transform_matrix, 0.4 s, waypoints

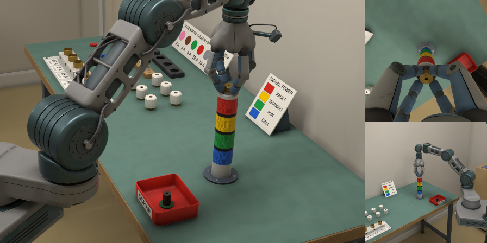R 561 -282 260, 0 0 -100, -83 56 0, 25, tips 0 -21 159, 22 0 158, 0 23 159, -23 0 158. Base. Camera -675 -787 852, 79 40 -47, 47 -88 5
matrix: -0.562 -0.827 0.000 0.561 -0.827 0.562 -0.001 -0.282 0.000 -0.001 -1.000 0.260; gripper: 0.025; thumb: 0.000 -0.021 0.159; index: 0.022 0.000 0.158; middle: 0.000 0.023 0.159; ring: -0.023 0.000 0.158
base: 0.000 0.000 0.000

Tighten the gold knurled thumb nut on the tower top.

matrix: -0.796 -0.606 0.000 0.561 -0.606 0.796 0.000 -0.282 0.000 0.000 -1.000 0.260; gripper: 0.007; thumb: 0.000 -0.009 0.152; index: 0.004 0.000 0.149; middle: 0.000 0.003 0.149; ring: -0.006 0.000 0.150
